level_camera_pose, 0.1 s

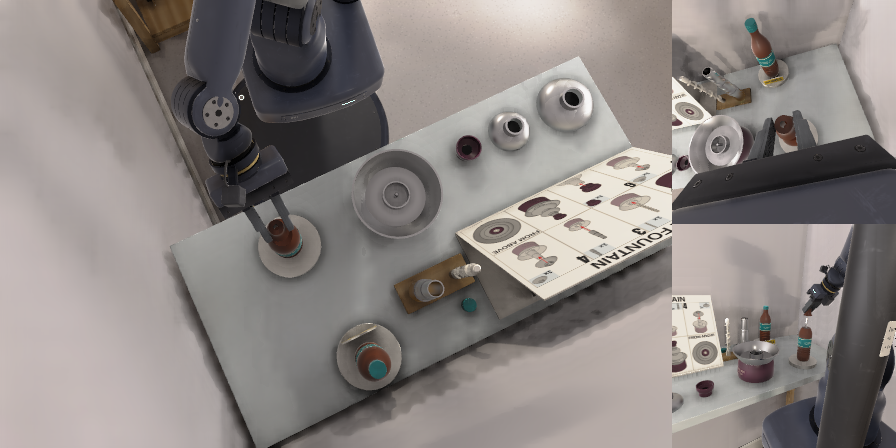R -89 768 115, 33 74 -58, -87 0 -49, 27. Camera 1871, 0 99 15, 100 0 0
R478692279533574442413500451027

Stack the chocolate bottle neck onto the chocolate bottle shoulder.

R478695278533574442413500451000
